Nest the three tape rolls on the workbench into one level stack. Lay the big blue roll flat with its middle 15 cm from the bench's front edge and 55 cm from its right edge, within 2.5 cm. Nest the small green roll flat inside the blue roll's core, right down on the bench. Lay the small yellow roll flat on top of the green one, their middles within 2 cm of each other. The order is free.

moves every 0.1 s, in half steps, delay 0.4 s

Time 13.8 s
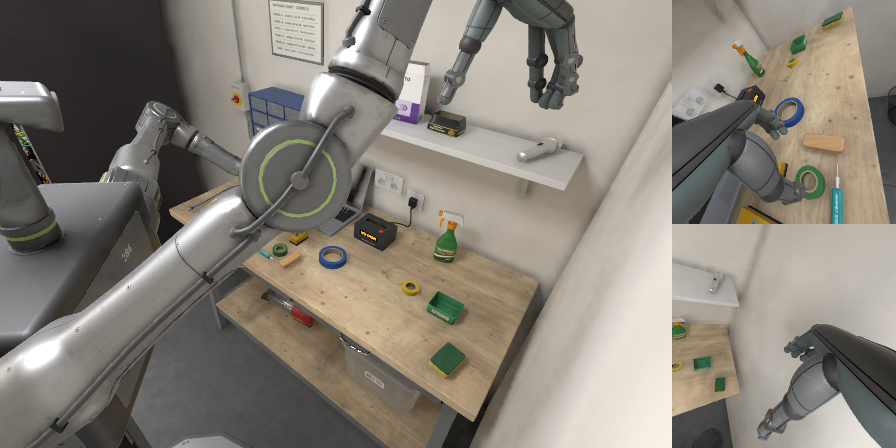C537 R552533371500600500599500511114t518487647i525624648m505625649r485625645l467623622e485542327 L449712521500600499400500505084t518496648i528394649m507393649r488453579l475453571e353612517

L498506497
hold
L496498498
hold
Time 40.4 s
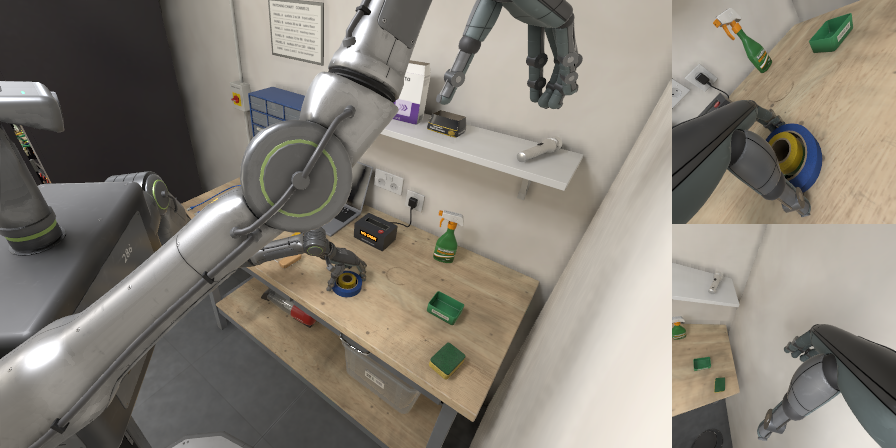C537 R552533371500600500599500511114t518487647i525624648m505625649r485625645l467623622e485542328 L512732477501600500410500455114t518513647i529376648m507375649r488452578l475453570e404698468

L497416495
L493396492
L483388480
L471394464
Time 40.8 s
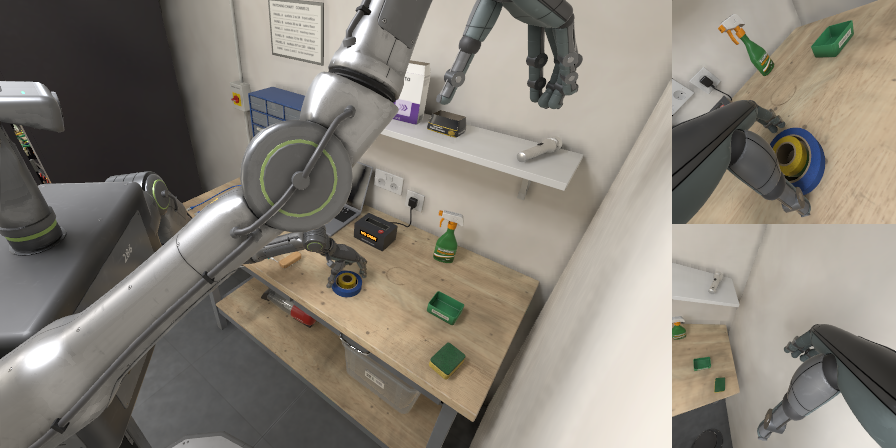C537 R552533371500600500599500511114t518487647i525624648m505625649r485625645l467623622e485542328 L512726477501600500410501455114t518513647i529376648m507375649r488452579l475454571e405696471

L461412451
L457436444
L463458455
L477478470
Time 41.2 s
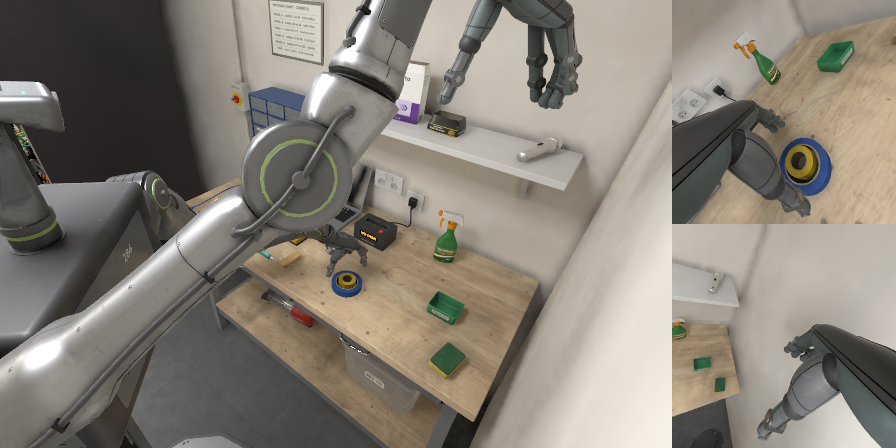C537 R552533371500600500599500511114t518487647i525624648m505625649r485625645l467623622e485542328 L511712475501600500411501455114t518513647i529376648m507375649r488452579l475454571e408692476

hold
hold
hold
hold
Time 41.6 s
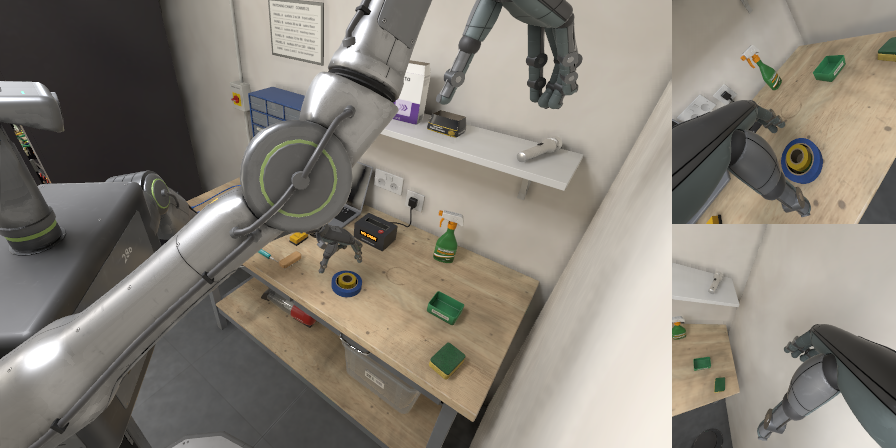C537 R552533371500600500599500511114t518487647i525624648m505625649r485625645l467623622e485542328 L505702468501600500411501455114t518513647i529376648m507375649r488452579l475454571e409691477

L496496498
hold
hold
hold
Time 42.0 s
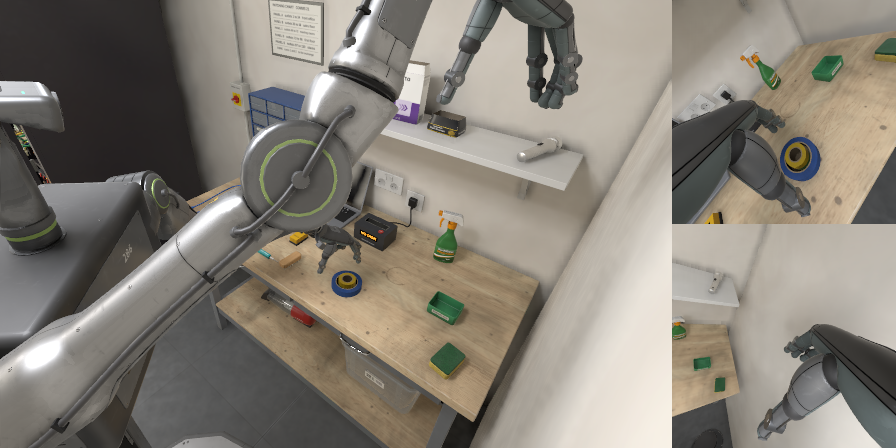C537 R552533371500600500599500511114t518487647i525624648m505625649r485625645l467623622e485542328 L505702467501600500410500455114t518513647i529376648m507375649r488452579l475454571e410691476

hold
hold
hold
hold
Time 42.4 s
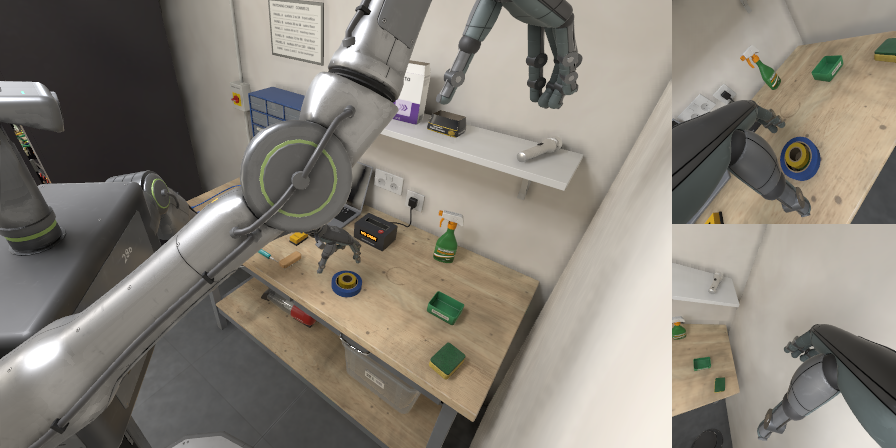C537 R552533371500600500599500511114t518487647i525624648m505625649r485625645l467623622e485542328 L504701467501600500410500455114t518513647i529376648m507375649r488452579l475454571e410691476

hold
hold
hold
hold
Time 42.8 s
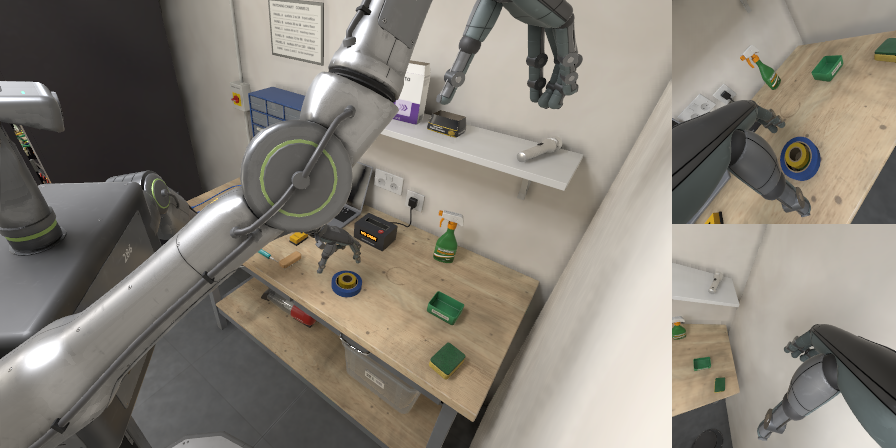C537 R552533371500600500599500511114t518487647i525624648m505625649r485625645l467623622e485542328 L504701467501600500410500455114t518513647i529376648m507375649r488452579l475454571e410691476

hold
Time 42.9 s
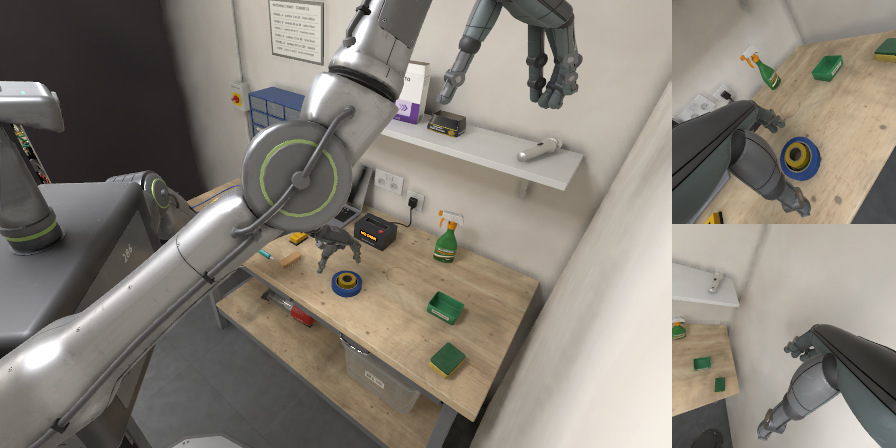C537 R552533371500600500599500511114t518487647i525624648m505625649r485625645l467623622e485542328 L504701467501600500410500455114t518513647i529376648m507375649r488452579l475454571e410691476

hold
hold
hold
hold
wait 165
done
